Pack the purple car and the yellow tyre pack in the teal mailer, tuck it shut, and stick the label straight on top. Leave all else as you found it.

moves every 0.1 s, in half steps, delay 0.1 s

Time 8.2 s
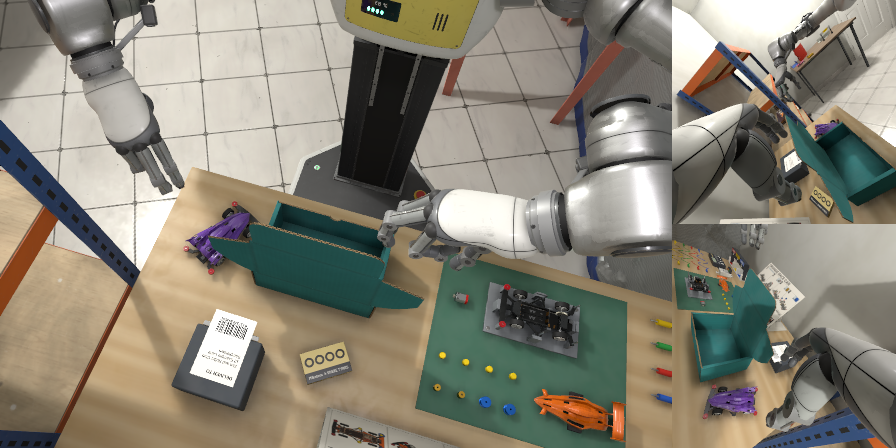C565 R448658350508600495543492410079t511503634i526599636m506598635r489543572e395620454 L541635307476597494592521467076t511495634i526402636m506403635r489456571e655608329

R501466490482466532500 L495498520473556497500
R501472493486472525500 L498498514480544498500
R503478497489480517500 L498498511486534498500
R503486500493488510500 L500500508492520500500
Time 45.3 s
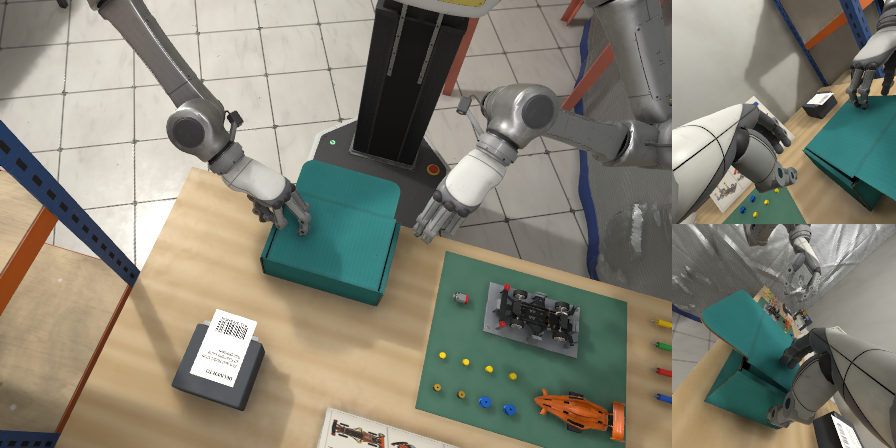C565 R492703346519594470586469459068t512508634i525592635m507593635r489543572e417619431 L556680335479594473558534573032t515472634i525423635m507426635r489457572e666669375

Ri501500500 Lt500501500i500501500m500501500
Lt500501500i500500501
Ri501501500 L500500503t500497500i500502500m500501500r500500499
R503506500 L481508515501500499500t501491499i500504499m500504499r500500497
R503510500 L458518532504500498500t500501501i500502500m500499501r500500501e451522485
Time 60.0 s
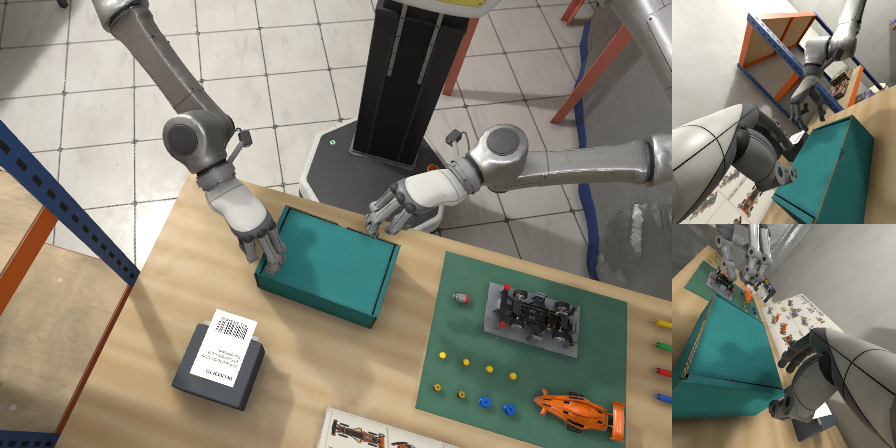C565 R482698326511593464559464427051t513517634i525584636m507584635r489543572e418633434 L537686334455583468580553526026t515470634i526428635m506428635r489456571e665643360

R469498442494560492500t500501500i500499500m500499500r500500499e541610499 L520488454510544463500
R475502445492560490500t500506500i500496500m500497500r500500499e552606488 L515488462508544461500
R485504448492560490500t500501500i500501500m500499500r500500501e563598476 L510488471507544463500
R493504448494560492500i500501500 L507490477507542463500
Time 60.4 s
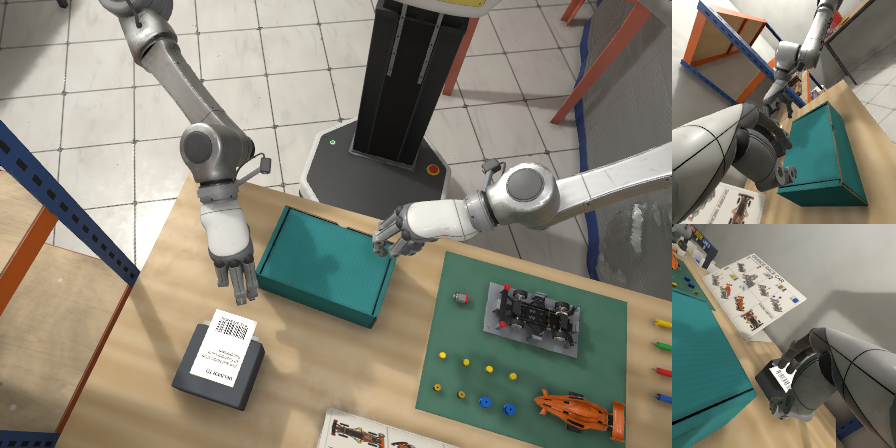C565 R476699313501591459520459411043t514521634i526580635m507581635r489543570e425654434 L542685326472595485596529499026t515470634i526428635m506428635r489456571e658611351

R499504453494554495500m500501500 L506492481508538464500
R505506462496548496500t500498500m500501500 L505492486507534469500
R507502469496538496500 L504494490504528474500e423464489
R506500476497528497500 L503496494502522480500
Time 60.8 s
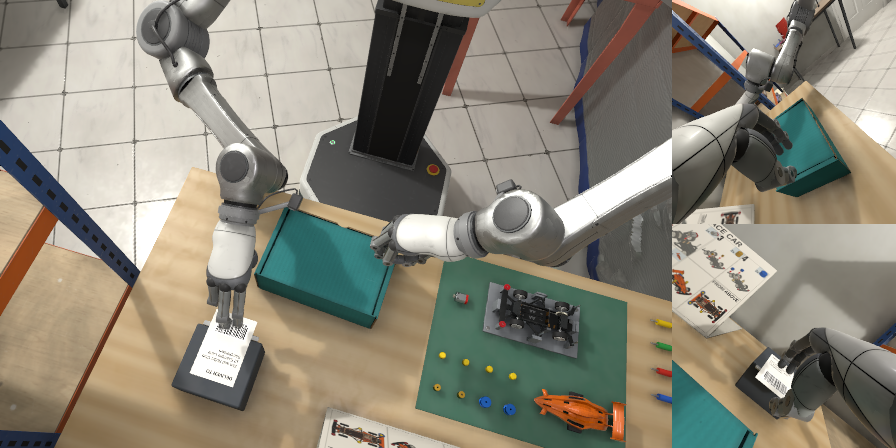C565 R475700304491590458483457411047t513519634i526582635m507582635r489543572e440669426 L543684322491599495596507473026t515470634i526428635m506428635r489456571e639591347

R505500486499518499500 L501498499502514486500
R504498496497510500500
hold
R500498503
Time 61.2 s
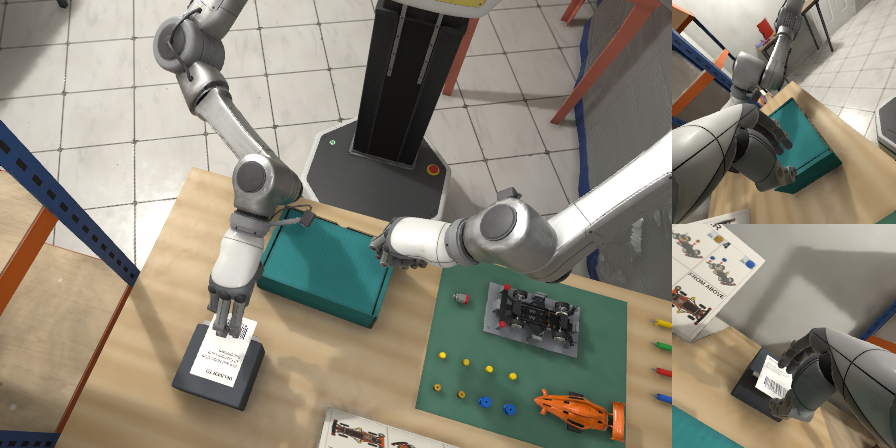C565 R475700301487590458473456414047t513519634i526582635m507582635r489543572e447673422 L544684321499600497594500465026t515470634i526428635m506428635r489456571e631587346

L501498501
hold
hold
R499496501 L499500501
hold
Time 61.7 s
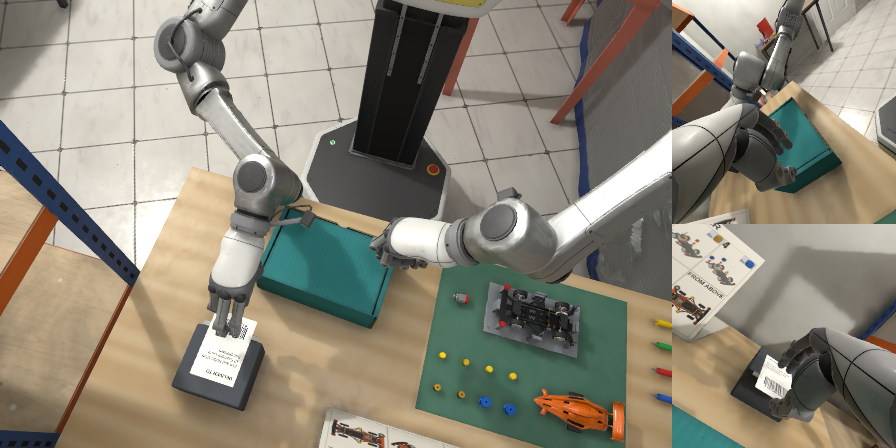C565 R475700301487590458473456414047t513519634i526582635m507582635r489543572e447673422 L544684321499600497594500465026t515470634i526428635m506428635r489456571e631587346

hold
hold
R500516497
R497532492
R494530483e512500487 L500498503
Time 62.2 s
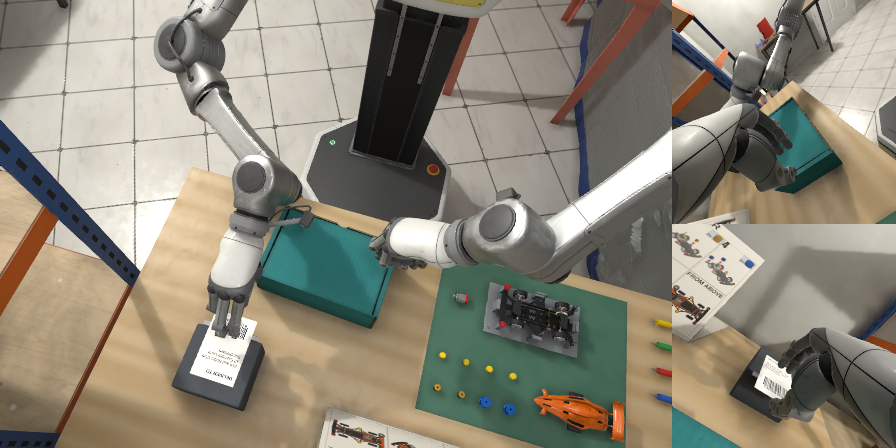C565 R475701300487590458473456414047t513519634i526582635m507583635r489543572e447674422 L544684321499600497594500465026t515470634i526428635m506428635r489456571e631587346

R492520476e512494478
R492508473e514494475
R492500476t500502500i500498500m500498500e515494478
R495494487t501505500i500495500m500495500
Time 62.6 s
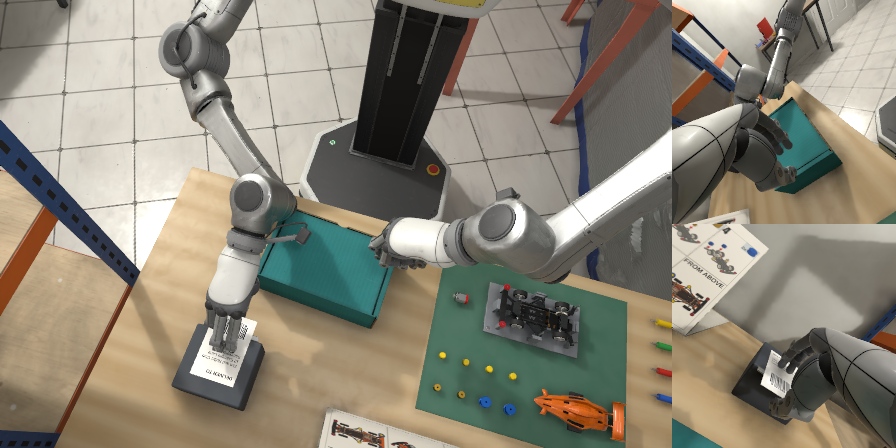C565 R473707295487590458473456414047t513519634i526582635m507583635r489543572e450674419 L543684321499600497594500465026t515470634i526428635m506428635r489456571e631587346

R501494501497500500500i500495500
R502494510496500502500t501504500i500495500m500495500
R502494510496500502500t500503500i500495500m500495500
R500494508496500502500t500503500i500495500m500495500
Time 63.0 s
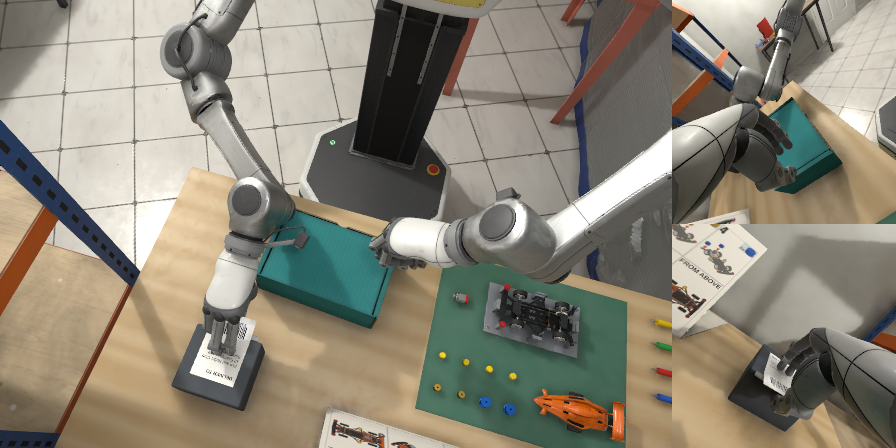C565 R472706294486589457473455415037t514523634i525577635m507577635r489543572e450674419 L544684321499600497594500465026t515470634i526428635m506428635r489456571e631587346

R502496507t500503500i500495500m500495500
R502496507497500500500t500503500i500495500m500495500
R502494510496500502500t500503500i500495500m500495500
R502494510496500502500t501503500i500495500m500495500
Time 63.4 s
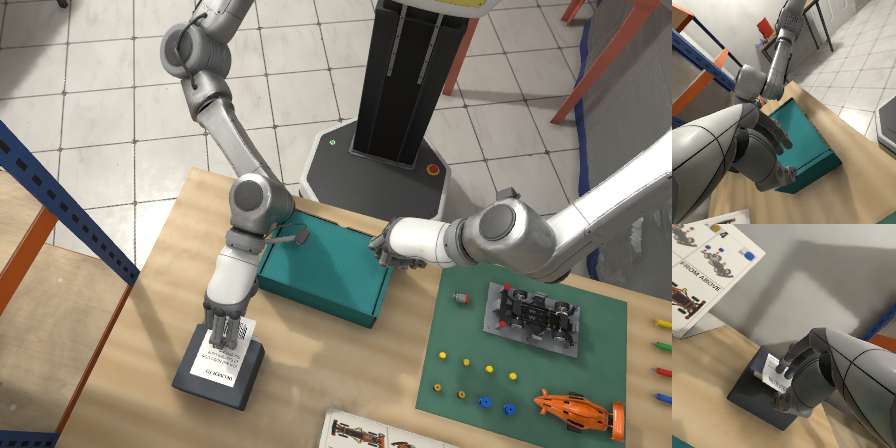C565 R473705295486588455473453416027t515527634i526570636m507570635r489543572e450674420 L544684321499600497594500465026t515470634i526428635m506428635r489456571e631587346

R500494508496500502500t501504500i500495500m500495500
R500494508i500495500m500495500
R502496507497500500500t501504501i500494500m500495500
R502496507496500502500t501504501i500494500m500495500
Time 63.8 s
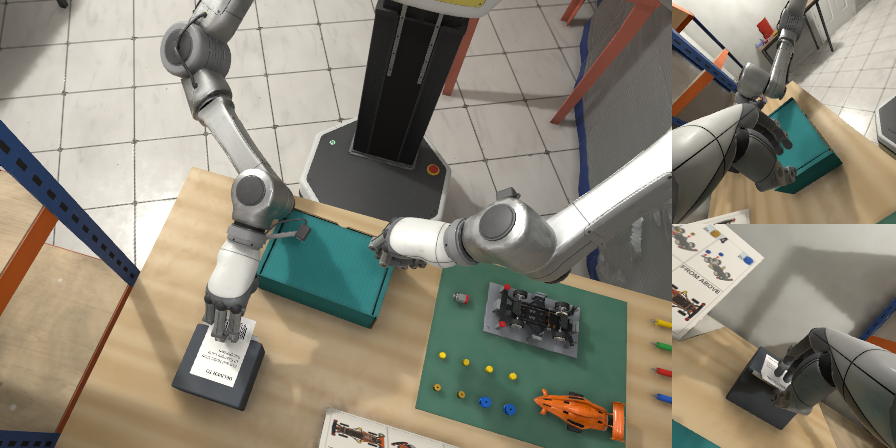C565 R473704296485587453474450417016t515531634i526564636m507564635r489543572e449676422 L544684321499600497594500465026t515470634i526428635m506428635r489456571e631587346

R502494510496500502500t501504500i500494500m500495500
R502494510t501506500i500495500m500495500
R500494508497500500500t501506500m500496500
Rt501505500m500497500
